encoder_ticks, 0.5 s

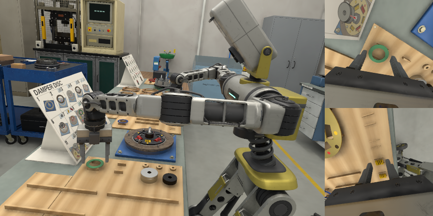R joints 70 100 -77 128 -92 82 -56, 282 -398 38, 0 0 -100, -100 9 0, 38. L joints 93 9 -106 45 103 -81 -45, 593 107 33, 0 0 -100, -98 -19 0, 68. Torso joints 385. Base. Camera 412 813 457, -5 -95 -30, -100 3 8
2846,3183,1167,3506,1003,2985,1411,38,3107,2153,839,2559,3226,1122,1540,68,385,0,0,2048

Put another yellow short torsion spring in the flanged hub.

2822,3176,1144,3505,975,2948,1420,38,3108,2153,839,2559,3226,1122,1540,68,385,0,0,2048
